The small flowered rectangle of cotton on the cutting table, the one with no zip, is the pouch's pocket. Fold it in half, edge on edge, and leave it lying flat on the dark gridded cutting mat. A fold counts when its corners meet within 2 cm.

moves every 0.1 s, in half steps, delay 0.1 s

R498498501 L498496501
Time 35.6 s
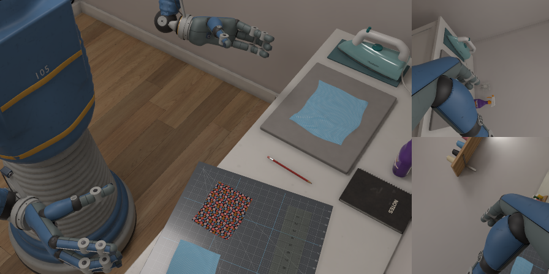C550 R440753399598487517516493402154t526483696i537667699m507668700r478668694e323684385 L536745562557483419420467450154t526517696i537333699m507332700r478331694e481664653

Li499500500m500503500
Li496500500m500531498r500517502
Li493500499m501569477r500566490
Li492500499m503584440r502592454
Li494499499m503558434r504575417
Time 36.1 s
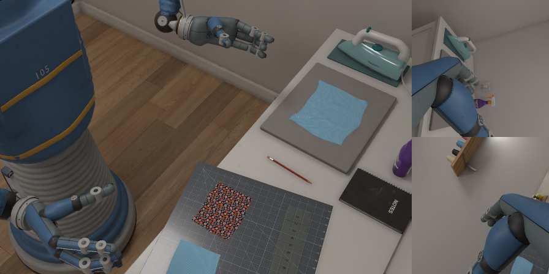C550 R441753399598488517517493402154t526483696i537667699m507668700r478668694e323684385 L537745562557483419420467451130t526517696i531334698m508390684r478383689e481664653

Lm502523456r504532429
Li499500500m501505483
Lm501501490r500500491
Lt500499500i500501500r500500498
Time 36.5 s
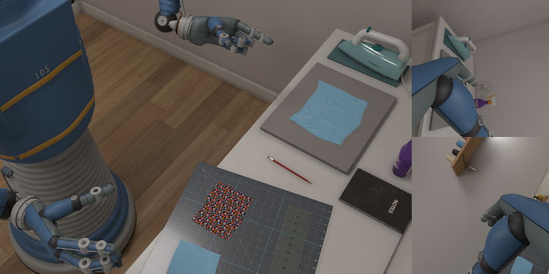C550 R441753399598488517516493402154t526483696i537667699m507668700r478668694e323684385 L537745562557483419420467450111t527518696i527332697m510430626r482435608e481664653

L495496497t500491502i500509503
L495496491503500501500t500486502i500513502
L490496478505500503500t500487501i500517501
L489496460508498504500i500511500
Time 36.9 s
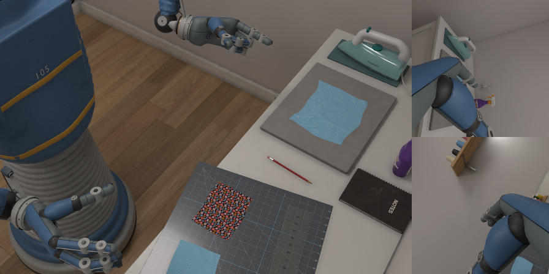C550 R441753399598488517516493402154t526483696i537667699m507668700r478668694e323684385 L536745561557484419420467450094t527508698i527345700m511430620r482435607e481663652

L484496440513498506500i499511500
L483500419516498509500t500500498i499513500
L479502399521498512500t500496498i500511500
L472506385523498513500t500490500i500511500
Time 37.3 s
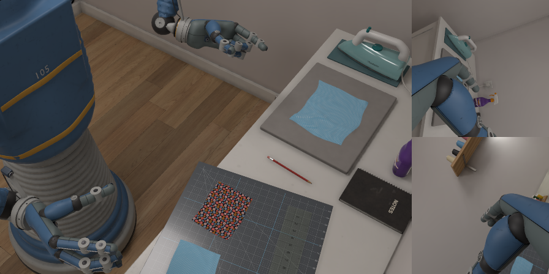C550 R441753399598488517516493402154t526483696i537667699m507668700r478668694e323684385 L535746552559491419422467447080t527502698i526362700m511430620r482435607e484661642

L466510374526496514500t500488500i500512500e517458349
R496496499 L464516369528498516500t500488500i500511497
L466522366528498516500t500489500i502512488
R496496501 L466528368529498518500t500489500i504513479
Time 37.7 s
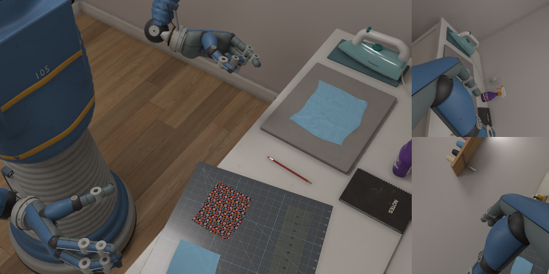C550 R440753399598488517516493402154t526483696i537667699m507668700r478668694e323684385 L531749533561508421426469440057t527487698i527377698m511430620r482435607e486655618

L469532369529498518500t500489500i504510484
L469536369529498518500t500490495i502510492
L469540371529500518500t501490490i500504499
L470544373529500518500t502489484i501506500
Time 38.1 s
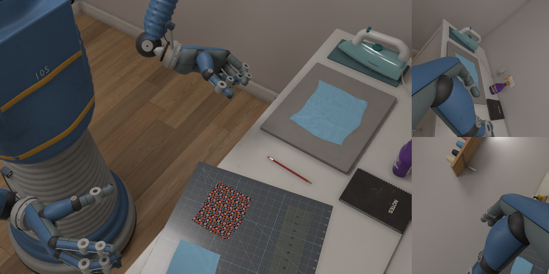C550 R440753398598487517516493402154t526483696i537667699m507668700r478668694e323684385 L526755512562525426431473433035t527472695i531393679m511430620r482435607e483652594

L471546375527500516500t502488483
L471550377527500518500t501490488
L472550379527498518500t501493495
L473552382527498516500t500496500
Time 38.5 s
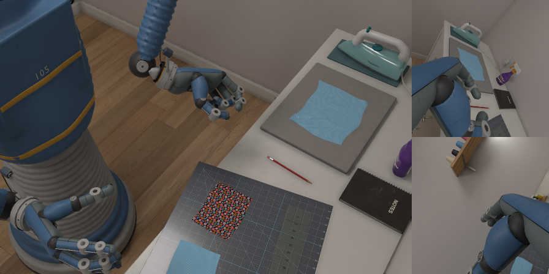C550 R440753398598487517516493402154t526483696i537667699m507668700r478668694e323684385 L522764492561542432435478428019t529458676i532397679m511430620r482435607e479653573

L474552386527498516500t500503503i500504498m500500498r500500498
L476554392524500515500t500497499i500500499m499500500r500501500
L476554398524500515500
L478554404522500514500t500496498m500500501r500500501
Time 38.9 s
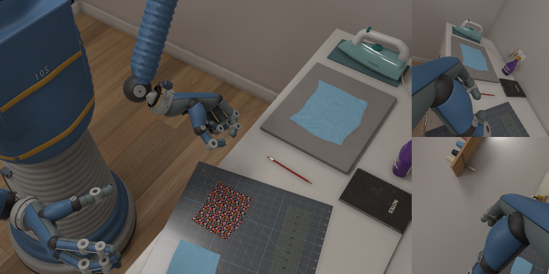C550 R440753398598488517516493402154t526483696i537667699m507668700r478668694e323683385 L518774474558557441438484423015t530456677i532398678m511430619r482436606e473659556

L480552410522500514500i499499501
L481550413519500513500
L483548419519500513500
L485548425516500511500
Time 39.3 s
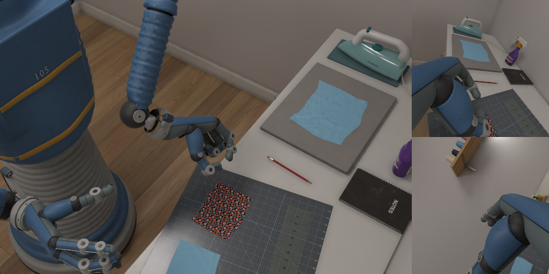C550 R440753398598488517516493402154t526483696i537667699m507668700r478668694e323683385 L515784459554568450441489420014t530453676i531397679m511430620r482435607e469668542

L485548431516500509500
L487546435516500509500
L488544441513500508500
L490540446513500508500
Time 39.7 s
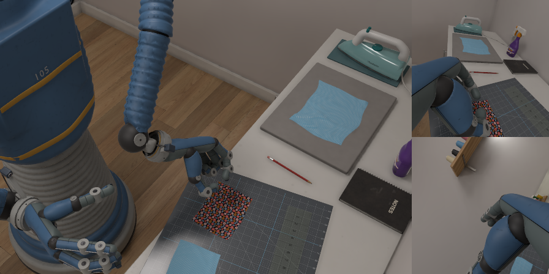C550 R440753398598488517516493402154t526483696i537667699m507668700r478668694e323683385 L512792448550576459442494419014t530453676i531397679m511430620r482435607e465678532

L490538451511500507500
L491536454510500505500
L491534461508500506500
L492532465508500504500
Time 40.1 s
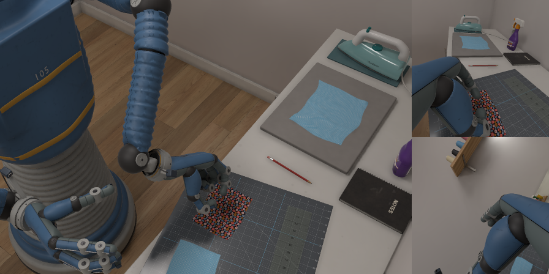C550 R440753398598488517516493402154t526483696i537667699m507668700r478668694e323683385 L511799440547581465444498417014t530453676i531397679m511430620r482435607e460688524

L494528468506500504500
L493526473505500503500
L495522479
L496518482
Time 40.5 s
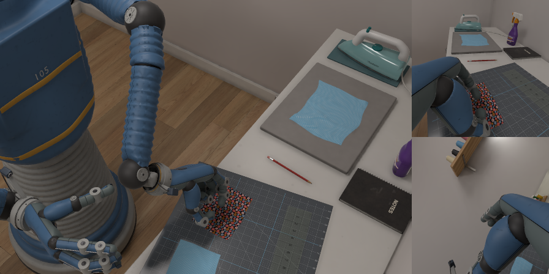C550 R440753398598488517516493402154t526483696i537667699m507668700r478668694e323683385 L509804435545584470444500417014t530453676i531397679m511430620r482435607e456696520

L496516487
L497512491
L498510494500502500500
L499506496
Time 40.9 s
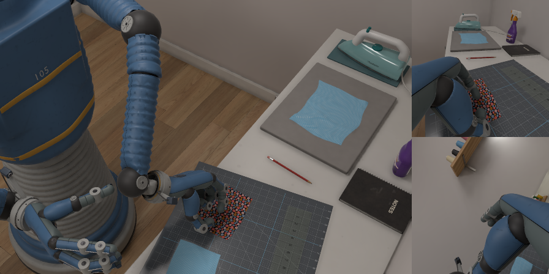C550 R440753398598488517516493402154t526483696i537667699m507668700r478668694e323683385 L509807432545584470444500417014t530453676i531397679m511430620r482435607e455699518

hold
L498498501
hold
hold
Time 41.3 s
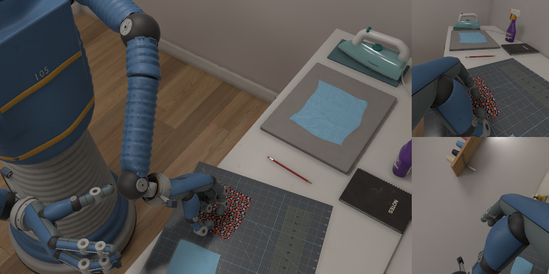C550 R440753398598487517516493402154t526483696i537667699m507668700r478668694e323683385 L509808431545584470444500417014t530453676i531397679m511430620r482435607e454700517

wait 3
L498494507
L498492507
hold
hold
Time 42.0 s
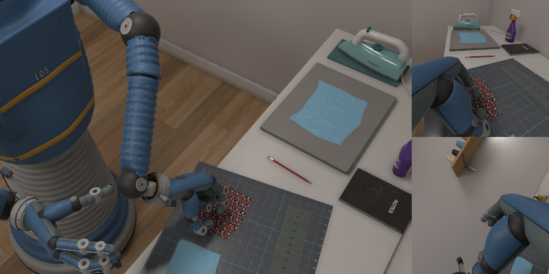C550 R440753398598487517516493402154t526483696i537667699m507668700r478668694e323683385 L509808431545584470443500418014t530453676i531397679m511430620r482435607e455699518

hold
L499498504
L497510505
L497526505
L497540503
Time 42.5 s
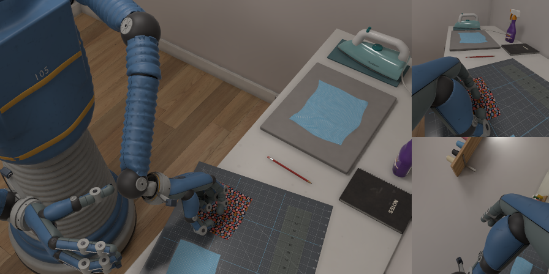C550 R440753398598487517516493402154t526483696i537667699m507668700r478668694e323683385 L509808432545584470444500417014t530453676i531397679m511430620r482435607e455701518

L497548503
L495546504
L497536503
L497524505498500501500
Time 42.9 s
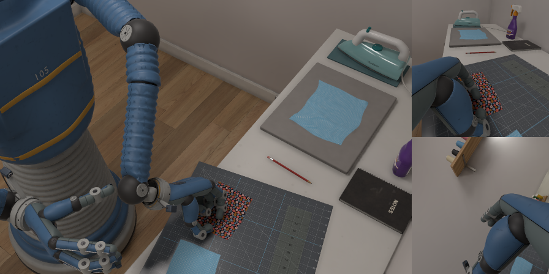C550 R440753398598488517516493402154t526483696i537667699m507668700r478668694e323683385 L508815431545584470444501417013t530453675i531397678m511430620r482435607e454705516

L497518505
L497512505
L497508503t499500501
L497506503
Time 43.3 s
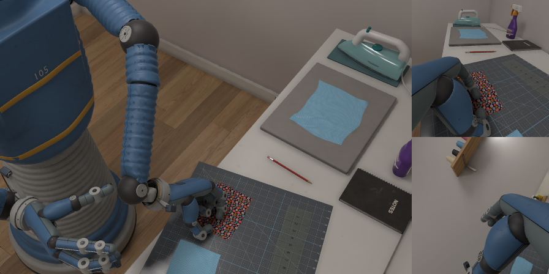C550 R440753399598487517516493402154t526483696i537667699m507668700r478668694e323684385 L509815432545584469444500417014t530453675i532397678m511430620r482435607e454705517

Lt499500502
hold
L497504505t498501501
Lt498501501i499499501
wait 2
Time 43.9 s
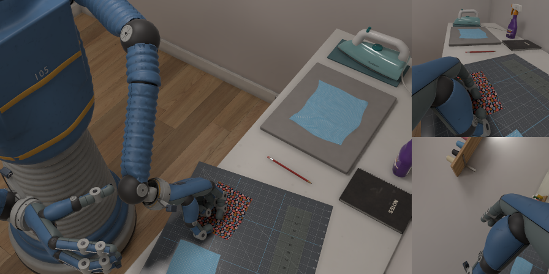C550 R440753398598487517516493402154t526483696i537667699m507668700r478668694e323683385 L508815432545584469444500417013t530453676i531397678m511430620r482435607e454705517

Lt499496500i500505500
hold
L497504503i501505500
Lt499497500i500505500
Lt499497500i500505500
